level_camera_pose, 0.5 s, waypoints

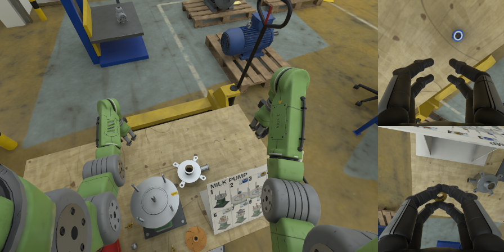R 275 588 372, 0 100 0, -88 0 -47, 0, tips 20 -3 146, 18 5 147, -18 0 145, -18 -6 147. L -328 813 466, 0 100 0, -89 0 46, 27, tips 19 22 146, 18 -21 146, -18 -22 146, -18 22 146. Base. Head 6 56. Camera 1655, 0 83 56, 100 0 0
R569647343500600500412500453000t500500500i500500500m500500500r500500500 L418703367500600500411500546027t500500500i500500500m500500500r500500500 B500500500 E500500

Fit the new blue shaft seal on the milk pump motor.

R569647344500600500412500453000t498503499i500493497m500498499r500505498 L418704367500600500411500546028r500499500
